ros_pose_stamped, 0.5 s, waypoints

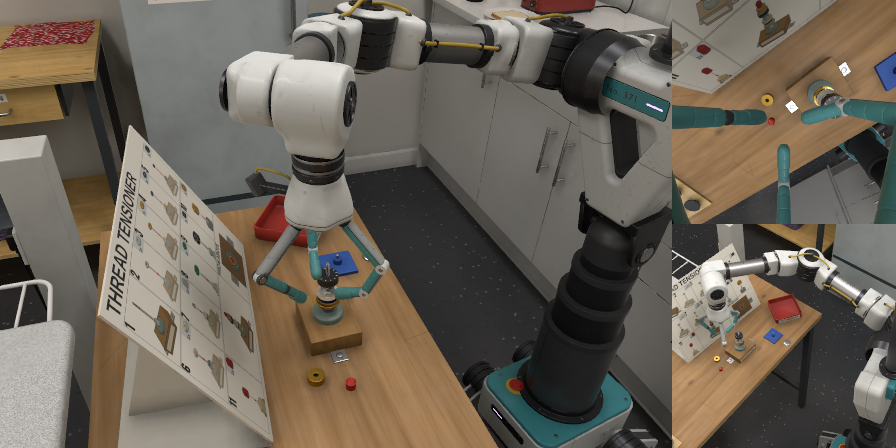R 642 21 118, 0 0 -100, -97 -23 0, 42, tips 0 -28 168, 24 14 168, -24 13 168. Camera 867 518 640, -36 -73 -58, -90 44 1
pose: {position: {x: 0.6419, y: 0.0214, z: 0.1183}, orientation: {x: -0.785, y: 0.620, z: 0.000, w: 0.002}}
gripper: {position: 0.0424}
thumb: {thumb_x: 0.0000, thumb_y: -0.0280, thumb_z: 0.1680}
index: {index_x: 0.0236, index_y: 0.0138, index_z: 0.1676}
middle: {middle_x: -0.0239, middle_y: 0.0134, middle_z: 0.1676}

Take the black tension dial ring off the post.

pose: {position: {x: 0.6190, y: -0.0111, z: 0.1286}, orientation: {x: -0.459, y: 0.889, z: 0.001, w: 0.000}}
gripper: {position: 0.0428}
thumb: {thumb_x: 0.0000, thumb_y: -0.0278, thumb_z: 0.1680}
index: {index_x: 0.0229, index_y: 0.0132, index_z: 0.1675}
middle: {middle_x: -0.0235, middle_y: 0.0134, middle_z: 0.1675}
